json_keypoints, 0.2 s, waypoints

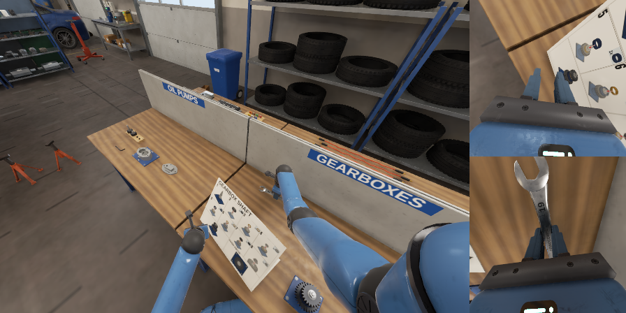R 610 -342 72, 3 -3 -100, 72 -69 4, 19. L 463 100 138, 57 3 -82, 6 -100 0, 30. Base. Camera 111 -13 947, 69 -11 -71, -16 -99 0
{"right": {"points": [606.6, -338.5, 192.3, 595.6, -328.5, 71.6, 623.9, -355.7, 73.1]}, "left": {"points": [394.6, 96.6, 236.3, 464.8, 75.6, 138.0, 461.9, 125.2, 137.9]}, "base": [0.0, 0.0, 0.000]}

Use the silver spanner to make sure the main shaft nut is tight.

{"right": {"points": [599.8, -296.1, 168.2, 594.7, -290.1, 48.0, 608.3, -304.8, 48.4]}, "left": {"points": [394.2, 96.8, 236.5, 464.4, 75.7, 138.3, 461.6, 125.3, 138.2]}, "base": [0.1, -0.1, 0.000]}
